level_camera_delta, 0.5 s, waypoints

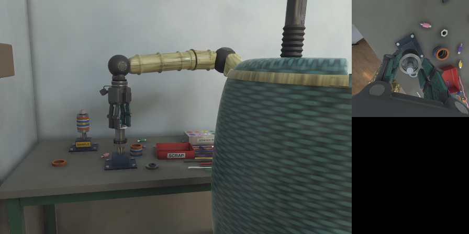R -222 252 1083, -1 100 0, 52 0 85, 52. Base. Camera 433, 1 20 98, 100 -3 0

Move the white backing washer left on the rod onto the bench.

R454450519500500500496
